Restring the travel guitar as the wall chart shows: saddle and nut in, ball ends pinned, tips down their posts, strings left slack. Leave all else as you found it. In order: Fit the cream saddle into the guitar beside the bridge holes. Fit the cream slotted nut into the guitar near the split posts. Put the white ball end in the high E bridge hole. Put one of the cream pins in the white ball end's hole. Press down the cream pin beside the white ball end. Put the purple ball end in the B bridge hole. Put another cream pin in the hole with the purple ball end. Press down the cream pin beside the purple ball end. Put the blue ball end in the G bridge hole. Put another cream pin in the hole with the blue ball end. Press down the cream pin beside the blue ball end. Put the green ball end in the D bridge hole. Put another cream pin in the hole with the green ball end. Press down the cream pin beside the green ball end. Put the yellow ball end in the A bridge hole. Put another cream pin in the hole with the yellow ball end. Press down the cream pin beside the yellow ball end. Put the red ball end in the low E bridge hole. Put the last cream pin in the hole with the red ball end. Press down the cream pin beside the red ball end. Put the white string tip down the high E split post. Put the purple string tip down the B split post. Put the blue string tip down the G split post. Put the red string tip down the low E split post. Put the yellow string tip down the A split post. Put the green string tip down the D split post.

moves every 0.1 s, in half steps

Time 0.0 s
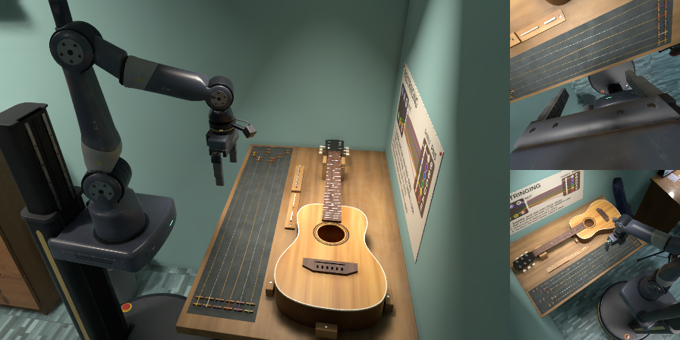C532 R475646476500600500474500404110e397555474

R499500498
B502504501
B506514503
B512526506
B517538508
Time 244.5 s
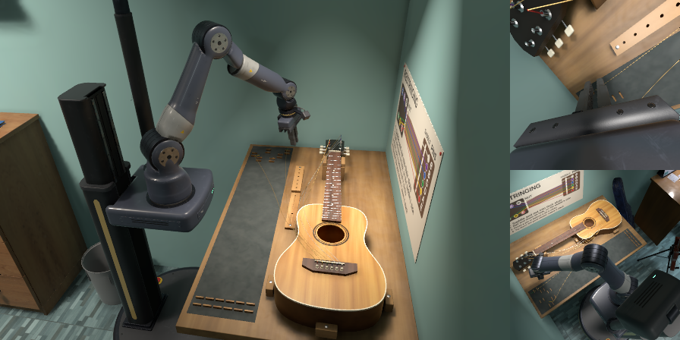C532 R532682581518598508450516415011e465571541

R444518508528536526500
R444518508528538524500
R443518506526540522500
R444518505524542522500
R444518505524544522500
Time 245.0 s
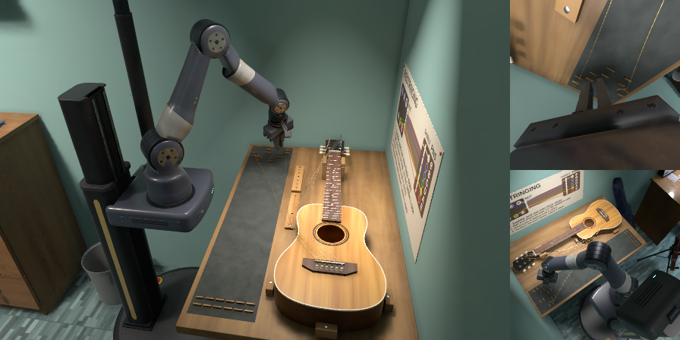C532 R515688584502595532417519448011e464569537

R445518507522542520500
R444518508521544519500
R443518506518546519500
R444520505517546517500
R447520505516546516500
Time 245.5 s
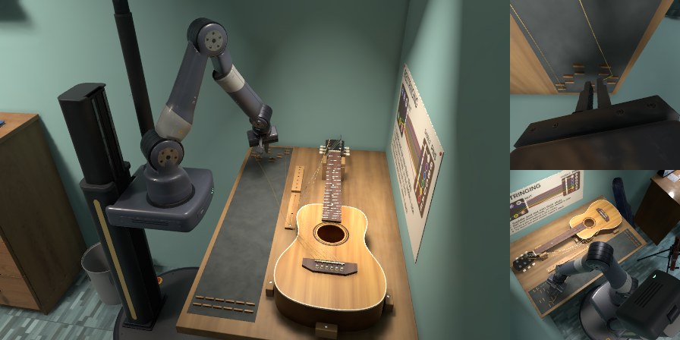C532 R501693586502588548401510486011e462568537

R450518503512544514500
R460512502509534511500
R474508501506524508500
R486504499
R496500498501504502500
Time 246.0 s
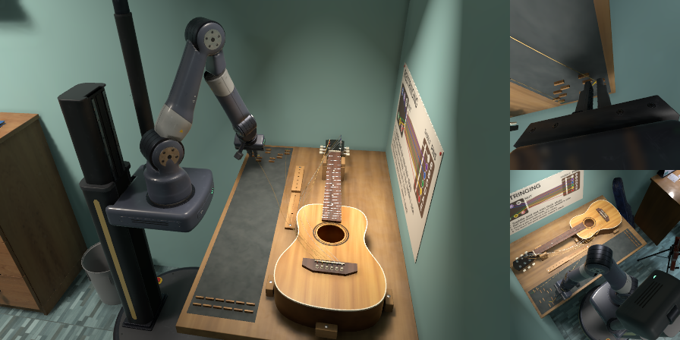C532 R491697587510584553402500519011e461568540

hold
hold
R502502506502500499500
R504504515504500499500
R508508525506500498500
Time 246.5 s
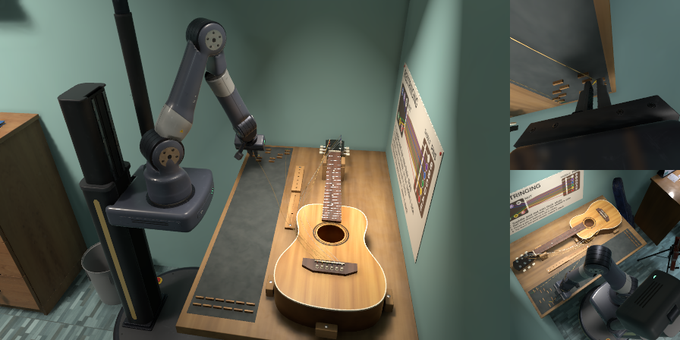C532 R491698589511583554402500520011e462569541

R510510531507500499500
R510512528507500499500
R507512518
R502508509502500499500
R500506503502500499500
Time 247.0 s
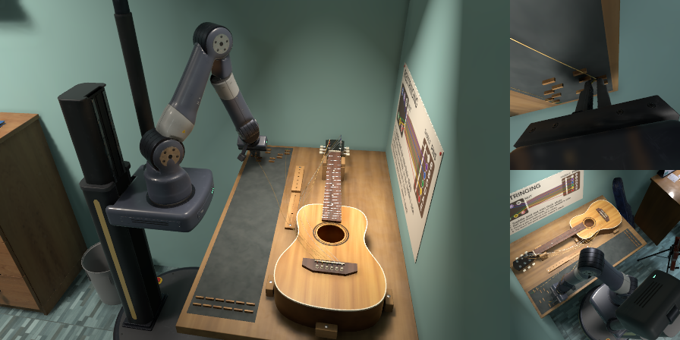C532 R494701595511581558402500520011e465573545

hold
hold
hold
R499498498500500500490
hold
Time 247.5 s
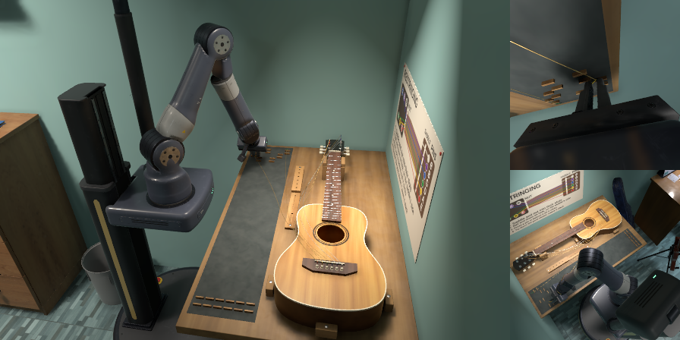C532 R494701595512581558402500520007e466573546

hold
hold
hold
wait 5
R499500496
hold
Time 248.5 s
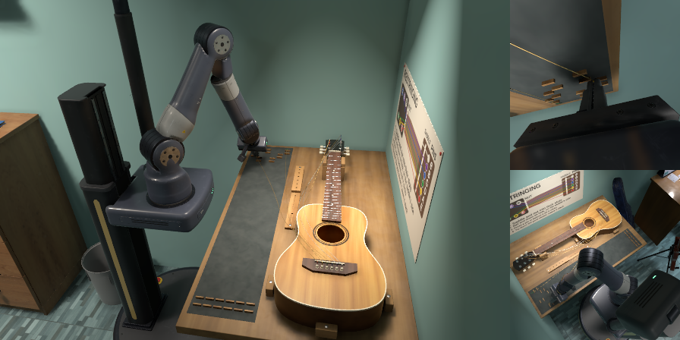C532 R494701595512580558402500520001e466573546

hold
hold
R499494496
R498486494
R504476492499494498500
R511468491498488494500
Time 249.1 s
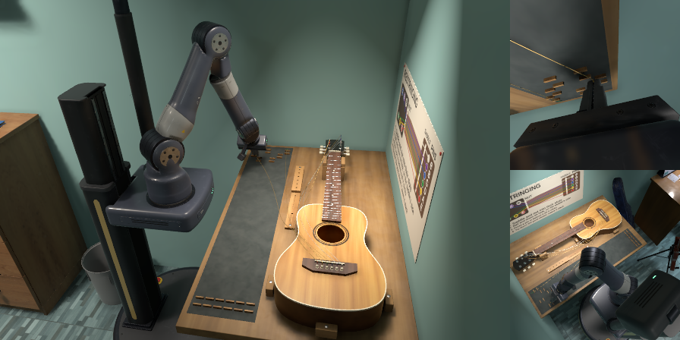C532 R494699594511581558402500518001e464571543

R526470491495476488500
R539476491491464484500
R549480490488458479500
R550480492488454476500
R552482490485454476500
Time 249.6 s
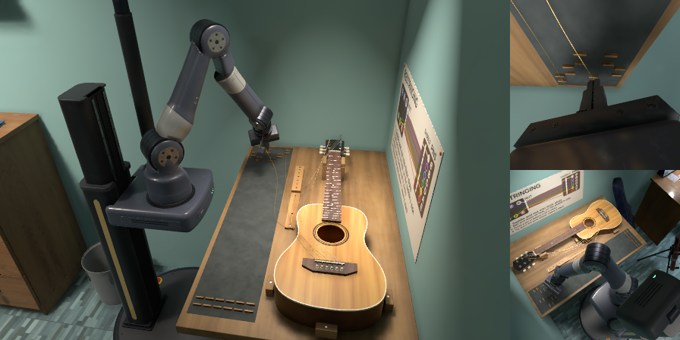C532 R505692592506584554403517484001e464569538

R552482490485454476500
R550482492484454474500
R549482493482456473500
R547480494481458474500
R547480494481458474500
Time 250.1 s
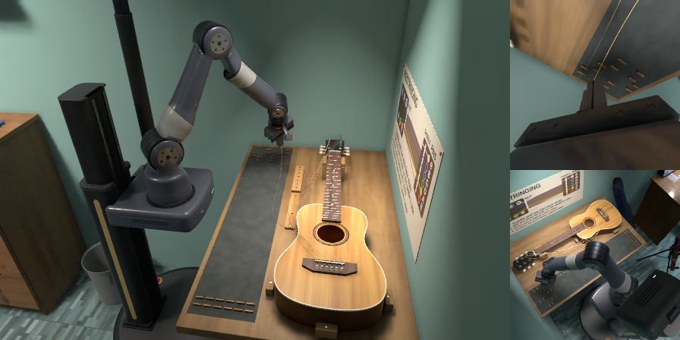C532 R518688590506590543422531445001e466570538

R547480494480458473500
R547480494480460473500
R547480494478460471500
R547480494477460470500
R546480495477462470500
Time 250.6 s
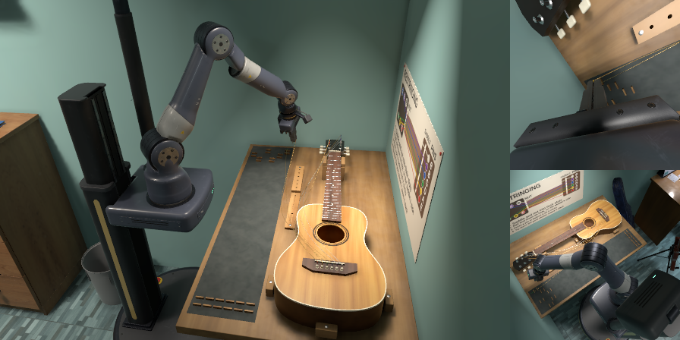C532 R533682589517595527463531412001e467571540

R545480494476462471500
R545482494474464469500
R543482495474466469500
R543482495473466468500
R542482494472466466500
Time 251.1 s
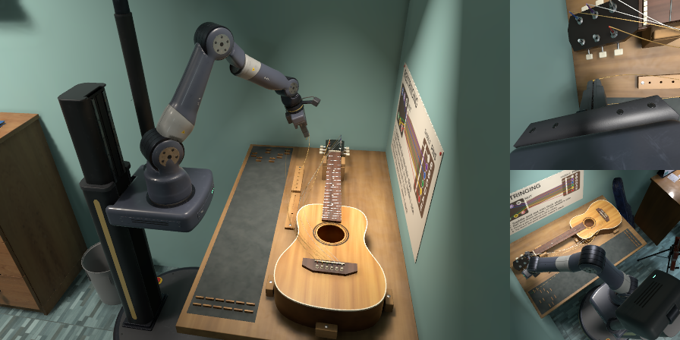C532 R544678588535592514500515401001e466572543

R540484492473468468500
R542484494474470469500
R546490493478478474500
R548496491483484480500
R547504487490490488500
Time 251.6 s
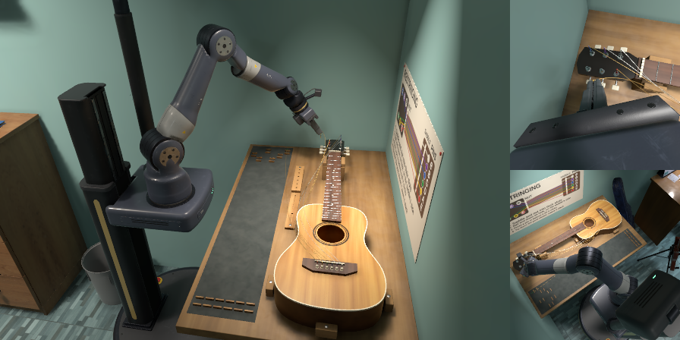C532 R557675586557582505526488404001e468575545

R541508486
R528508490
R515506493
hold
hold
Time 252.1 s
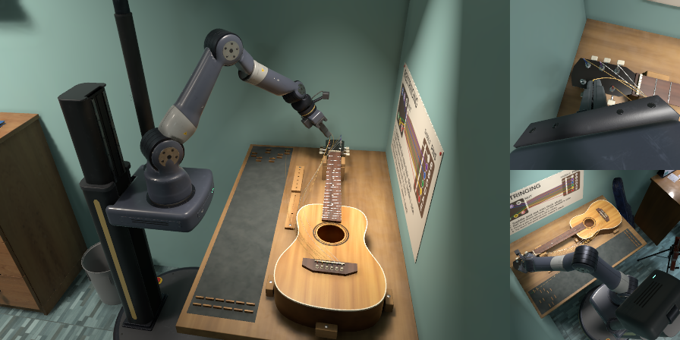C532 R565677584559580505529484406001e473578546

hold
hold
R499498498502500499500
R499500498
R500504497502500496500
R500508497
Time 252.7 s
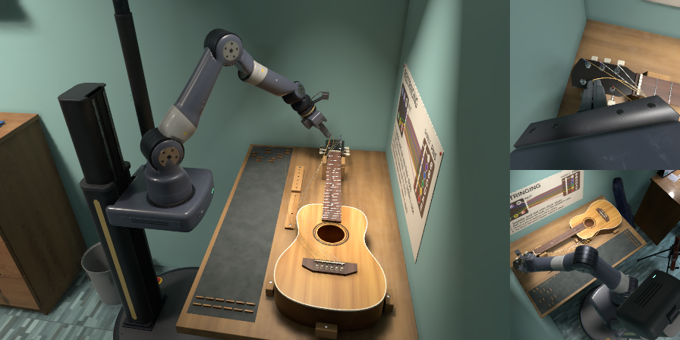C532 R565677584560580505529485405001e473578546

R497508497
R497508497502500499500
R499510496
R499512496
R499514496
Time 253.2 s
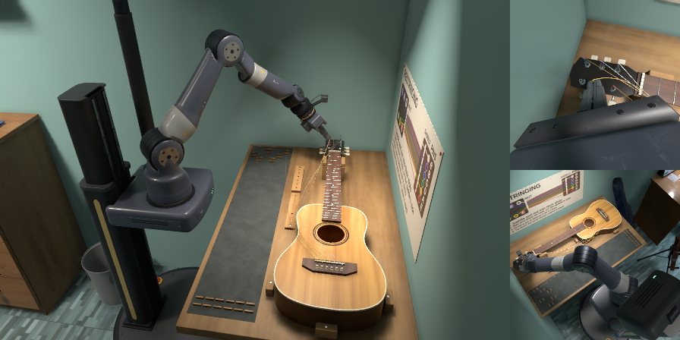C532 R565680584562578506529485405001e474578546

R498514494
R498516494
R498516494
R499510496
R498510494
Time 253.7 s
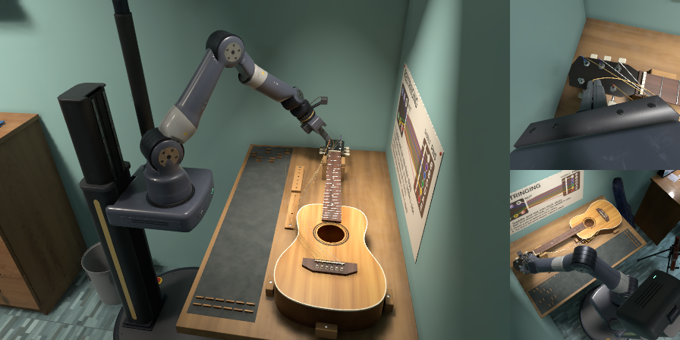C532 R565681584562578507529485405001e474579546

hold
hold
R499498498500500500500
hold
hold
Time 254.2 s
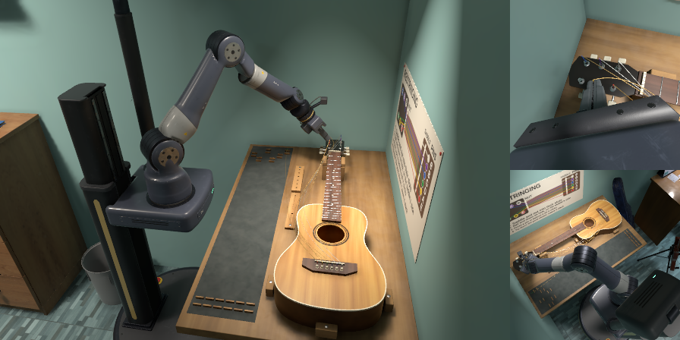C532 R565681583563578507529485405001e474579546

hold
R499500498500500500510
R499500498500500500508
hold
hold
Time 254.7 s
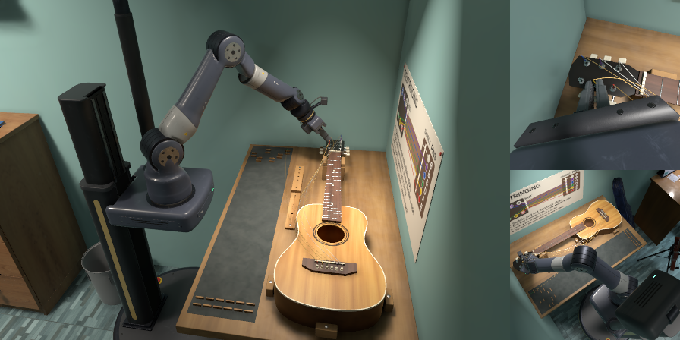C532 R565681584562578507529485405008e474579546

R497496497
R493492495498500501500
R488484495500502503500
R480468498503504503500
R474464501508508506500
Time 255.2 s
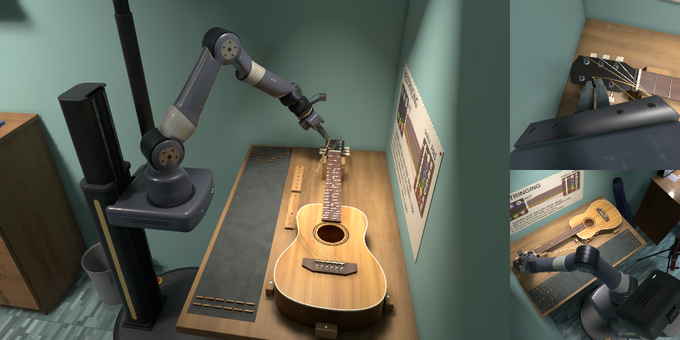C532 R563678583561579506528486405008e471577545

R469478503515518511500
R467498507521528516500
R467510510528536521500
R468516511529538522500
R468518511529538522500
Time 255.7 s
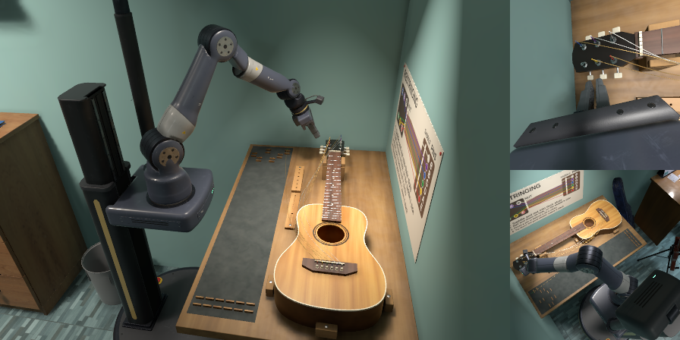C532 R554677585550586508501509400008e469574544

R468518511529540522500
R467518510526540522500
R467518510526540522500
R468518511526540522500
R469518510526542525500
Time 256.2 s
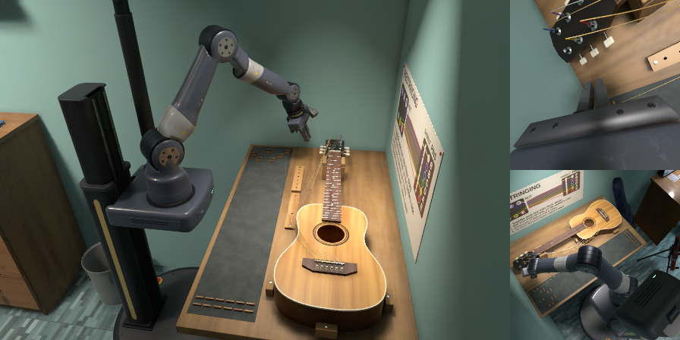C532 R545683589534593516456531416008e469575544

R469518510526542525500
R469518510525542523500
R469518510523542525500
R469518510523542525500
R471516509522540523500
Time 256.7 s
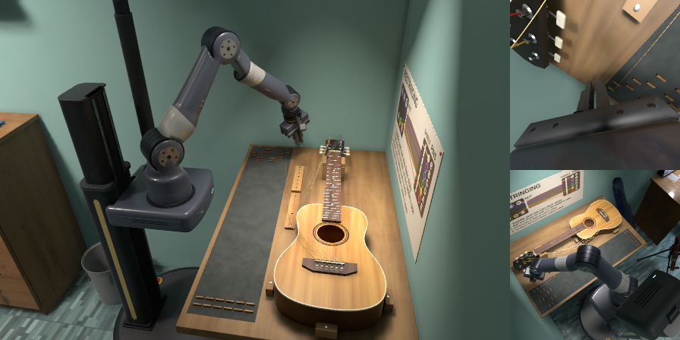C532 R537689593521594527420532449008e471576544

R471516509521542524500
R471518506522542526500
R471518506522542526500
R472518508522542526500
R471518509519542526500
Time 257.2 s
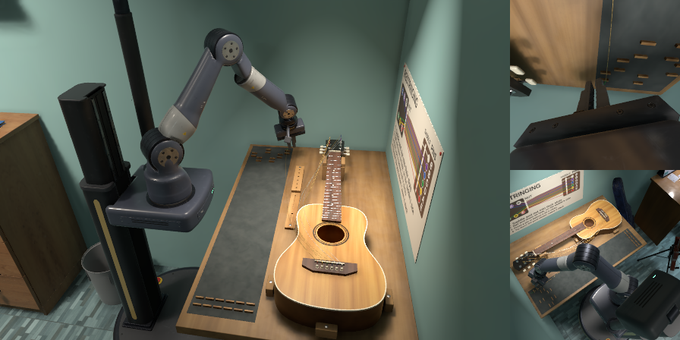C532 R529694595511591539402516491008e473577544

R471518506518540524500
R475514505517534523500
R483510501513526515500
R490504501508516509500
hold
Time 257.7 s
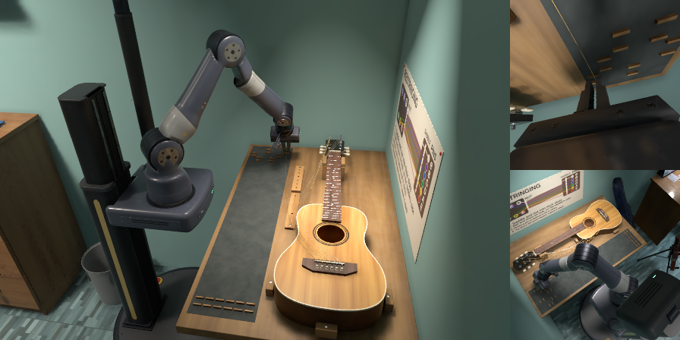C532 R525697596508588547401500517008e474578543

R499500498
R499500498500500500500
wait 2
R501500507502500499500
R501504517
R503508529503502500500
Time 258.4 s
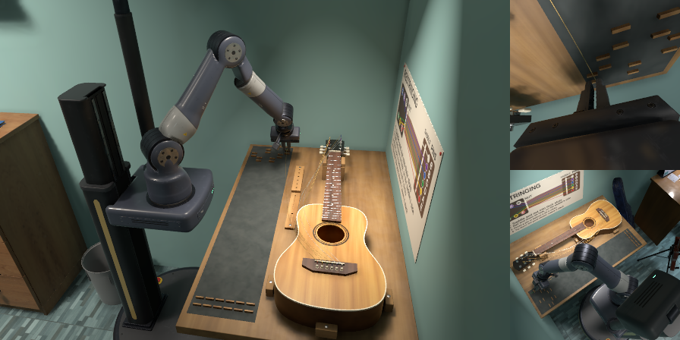C532 R525698598508588548402500517008e475579545

R504510536506502500500
R504510533504502499500
R503512526
R502510514
R500506503503500500500
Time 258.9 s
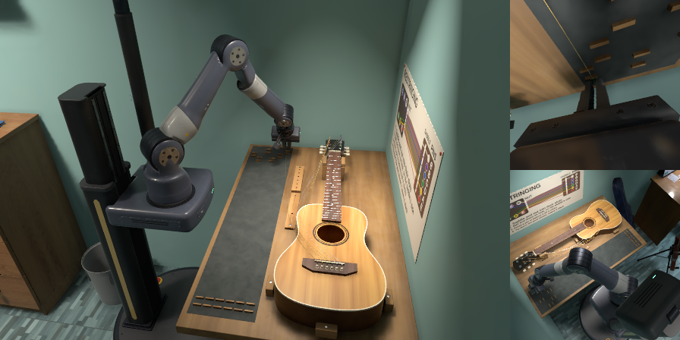C532 R526702606509587549402499519008e477583549

R499502498
R499500498
hold
R499498498500500500493
hold
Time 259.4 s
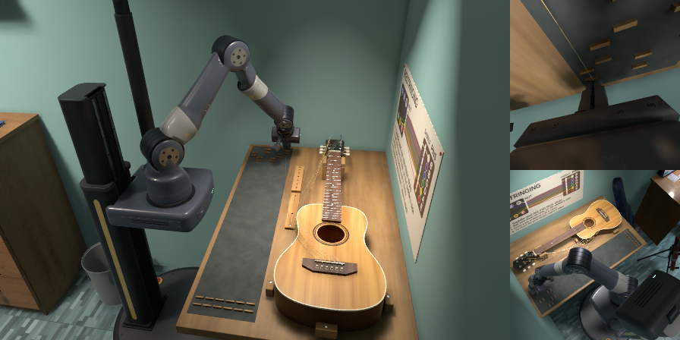C532 R526702606509586550402499519002e478584549

hold
hold
hold
hold
R499492498
R499484498499500498500
